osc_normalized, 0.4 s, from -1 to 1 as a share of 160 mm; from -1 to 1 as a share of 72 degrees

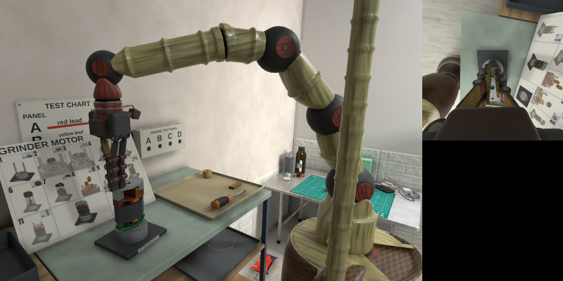R 390 558 190, 0 0 -100, 93 36 0, 8. Camera -244 781 440, 74 -64 -22, -65 -76 0

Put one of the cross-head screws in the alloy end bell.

[0.028, -0.004, 0.000, -0.002, 0.003, -0.682, 1.00]
